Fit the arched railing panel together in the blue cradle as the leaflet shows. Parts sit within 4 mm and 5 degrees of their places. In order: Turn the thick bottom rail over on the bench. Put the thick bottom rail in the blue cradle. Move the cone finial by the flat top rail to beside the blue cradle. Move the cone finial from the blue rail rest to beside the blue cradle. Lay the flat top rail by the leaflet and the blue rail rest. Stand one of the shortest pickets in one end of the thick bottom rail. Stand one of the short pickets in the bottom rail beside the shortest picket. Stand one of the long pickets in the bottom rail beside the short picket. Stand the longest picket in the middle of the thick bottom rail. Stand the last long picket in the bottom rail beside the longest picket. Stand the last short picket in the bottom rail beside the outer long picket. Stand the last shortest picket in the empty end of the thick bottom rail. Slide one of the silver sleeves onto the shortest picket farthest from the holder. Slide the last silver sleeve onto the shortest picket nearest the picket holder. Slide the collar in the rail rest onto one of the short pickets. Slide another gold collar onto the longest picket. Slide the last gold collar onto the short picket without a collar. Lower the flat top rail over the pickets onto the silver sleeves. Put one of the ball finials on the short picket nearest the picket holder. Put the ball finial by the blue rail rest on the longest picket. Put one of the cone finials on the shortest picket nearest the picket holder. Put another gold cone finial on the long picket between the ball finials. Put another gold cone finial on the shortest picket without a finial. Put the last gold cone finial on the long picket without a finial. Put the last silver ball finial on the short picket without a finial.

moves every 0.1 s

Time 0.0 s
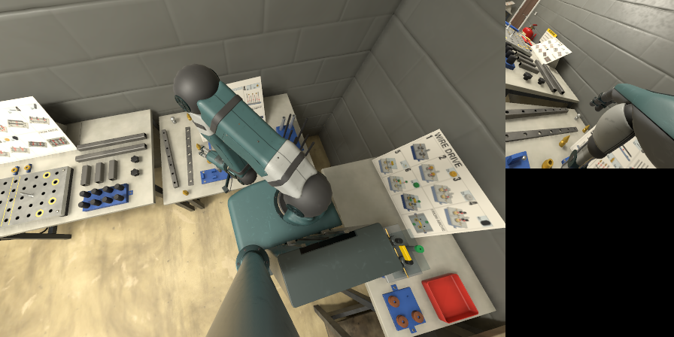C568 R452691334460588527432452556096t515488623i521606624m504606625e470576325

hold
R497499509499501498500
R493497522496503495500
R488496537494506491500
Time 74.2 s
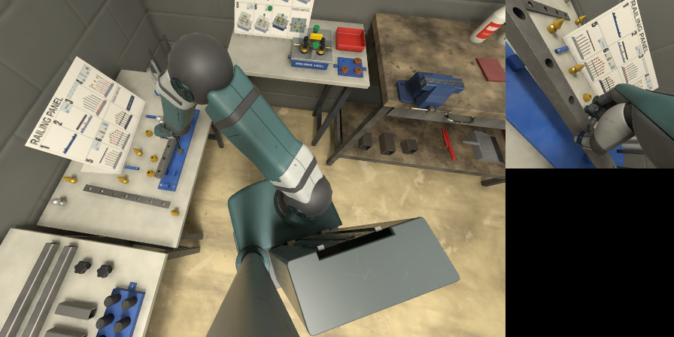C568 R411676358503593536401497514019t517528624i526562625m507562625e479554313

R498514498501499501500
R499508498
R500503498
hold
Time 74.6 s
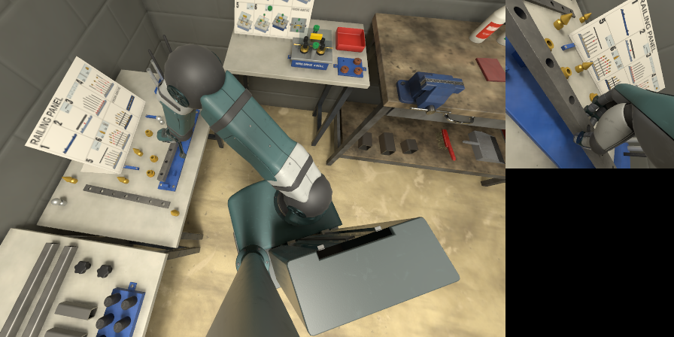C568 R410684358502593537401497513019t518528624i526562625m507562625e476559314

R500495499
hold
R501494499
R502495499
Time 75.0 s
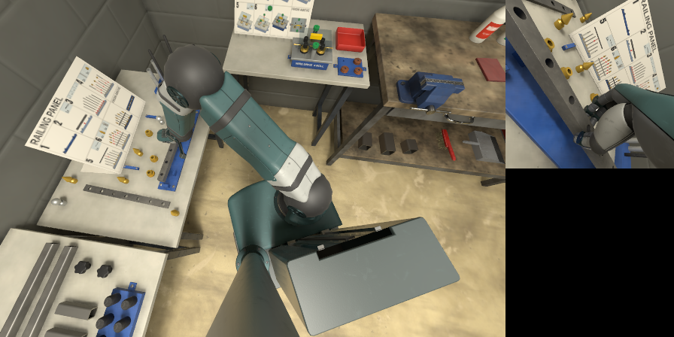C568 R410685358501593537401496513019t518528624i526562625m507562625e476559314

R502498498
R501502498501499500500
R501506498
R501507499501499500500
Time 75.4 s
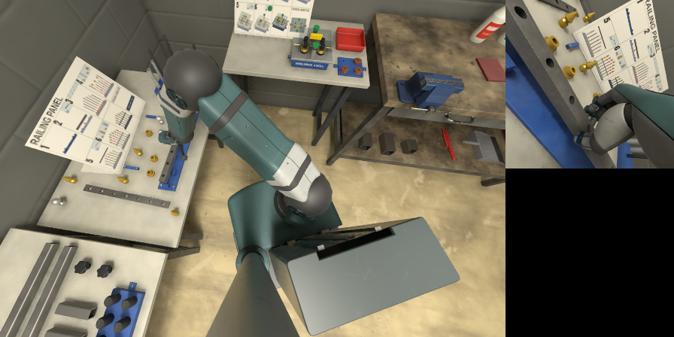C568 R410688357501593538401496512019t518528624i526562625m507562625e474561315

R501504499
R501501500
R502499502
R502499503500501500500
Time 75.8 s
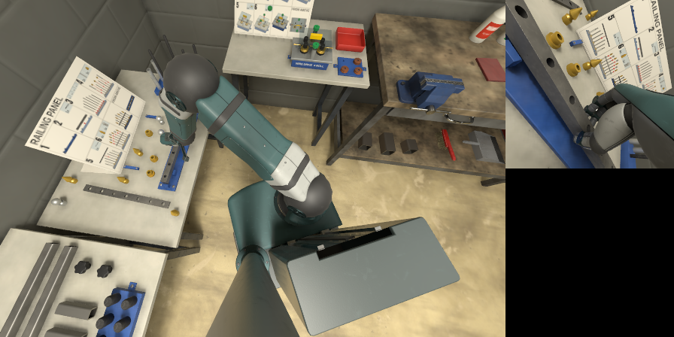C568 R410691358501592538401497512019t518528624i526562625m507562625e473564316

R501500501
R501501499500500500500
R501502499
R501501499
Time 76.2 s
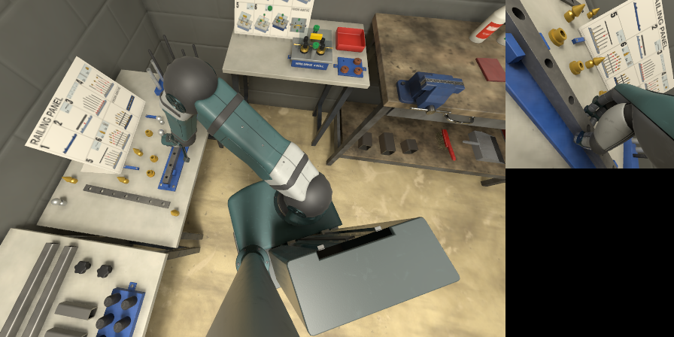C568 R410694358501593538401497512019t518528624i526562625m507562625e472566317

hold
R502496498
hold
hold
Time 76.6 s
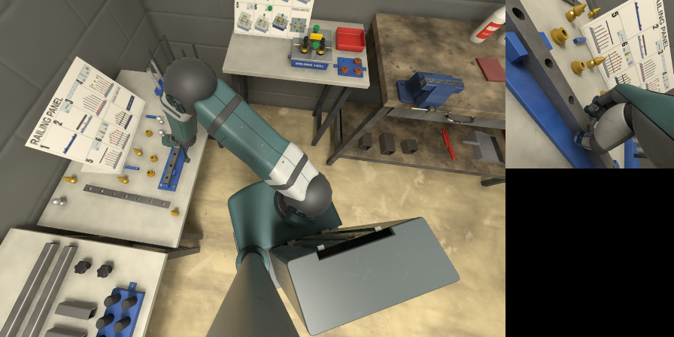C568 R410695358501592538401496512019t518528624i526562625m507562625e471567317

R501500500t501524492i496488496m499489495
Rt500508498i499496499m500496499
Rt500499500i500501500m500501500
R501499500t500497500i501503500m500503500
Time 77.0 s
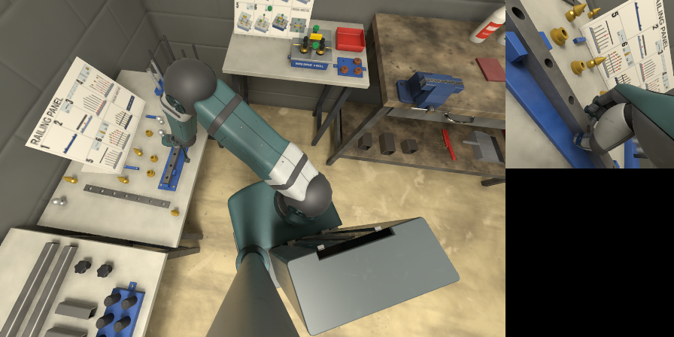C568 R410695358501592538401496512022t518525625i526563626m507563625e471567317

Rt500496500i501505500m500505500
Rt499487499i500517499m500516499
Rt498489500i499514500m500514500
Rt498494500i498509500m500509500
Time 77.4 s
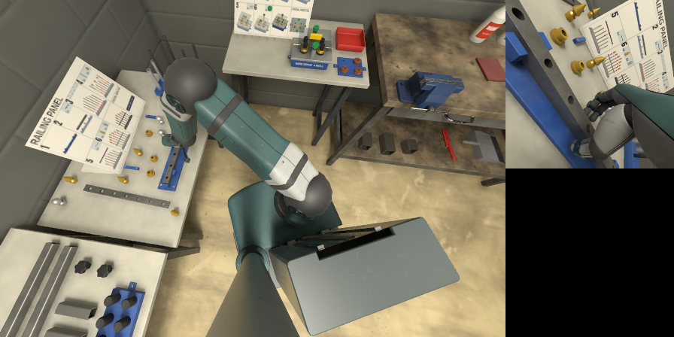C568 R410695358501592538401496512045t517516624i526576625m507575625e471567317

hold
hold
hold
Rt500501500
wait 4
R500500500
R499500500
hold
R500500500
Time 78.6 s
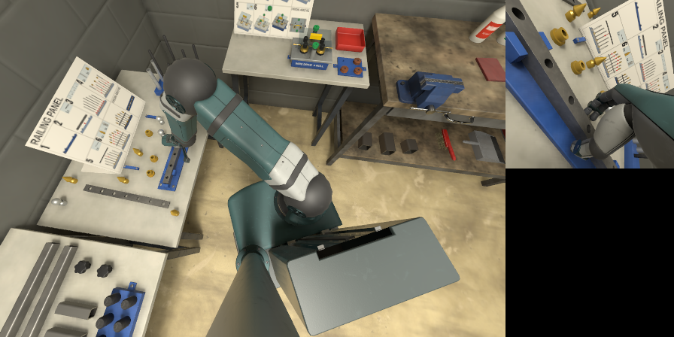C568 R410695358501592538401496512047t516516624i524578626m507578625e471567318

hold
R501498500t499496500i500504500m499504500
R500487500
R499477500
R496474497
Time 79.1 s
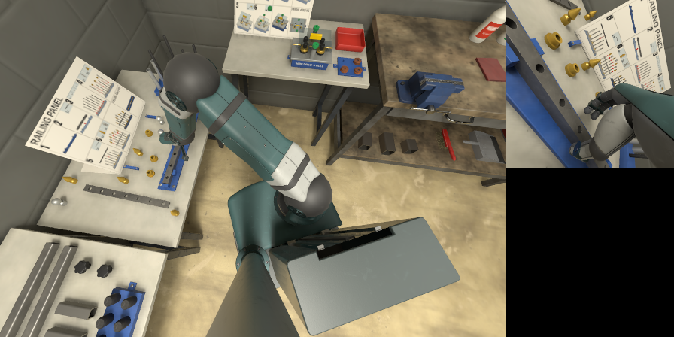C568 R409689358501592538401496512054t515512624i524581626m506581625e473563316

R491479492498500501500t500499500
R479485483496500502500
R468487475494500504500
R461489469493501504500
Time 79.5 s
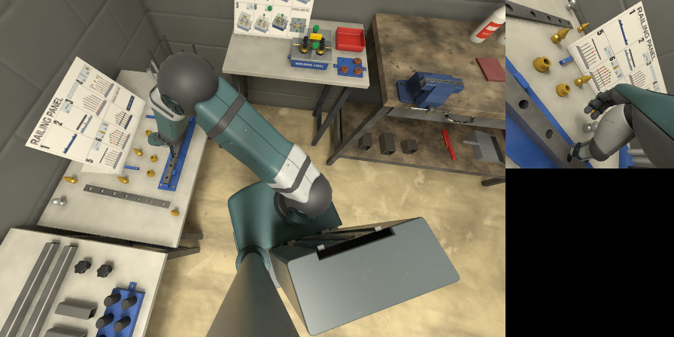C568 R400683350498595532401493512055t515512624i524582626m506581625e473560312

R459490467492501504500
R457491465492501504500
R457492464492501504500
R456494464492501505500
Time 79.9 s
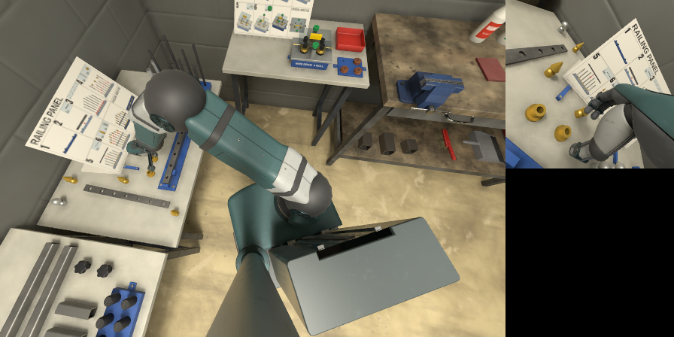C568 R385680338494597522401490514055t515512624i524582626m506581625e468562305

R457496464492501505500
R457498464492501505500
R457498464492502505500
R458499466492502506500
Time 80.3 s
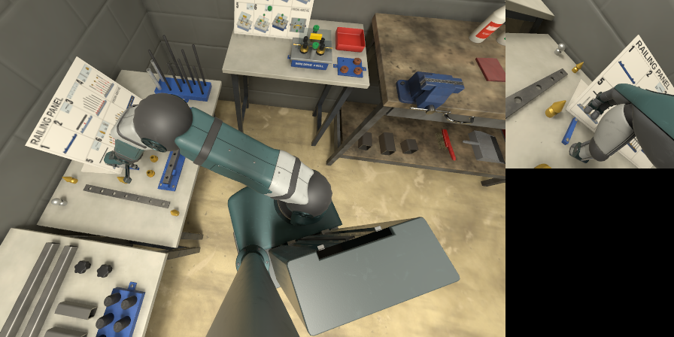C568 R365679322487599510403486518055t515512624i524582626m506581625e462568299

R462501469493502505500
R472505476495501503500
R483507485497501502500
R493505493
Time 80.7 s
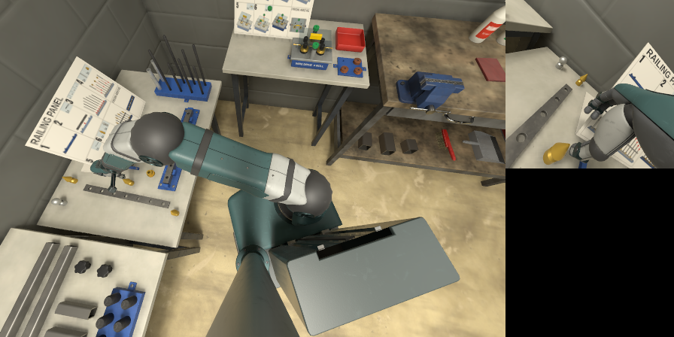C568 R355680314484599504404484521055t515512624i524582626m506582625e457575295

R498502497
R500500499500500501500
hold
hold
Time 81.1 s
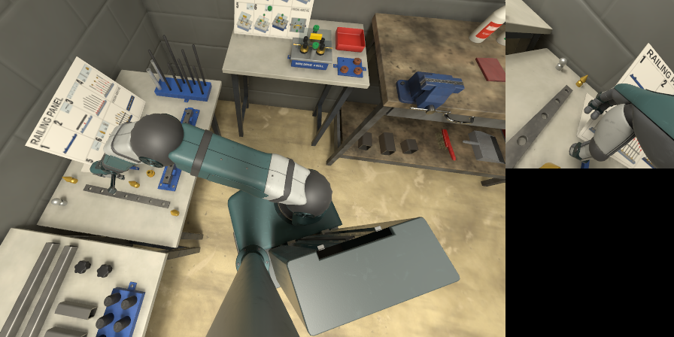C568 R354681313483598504404483521055t515512624i524582626m506582625e456576295

R509496497500500497500
R518492493499499493500
R527489490498499490500
R530491489497499489500
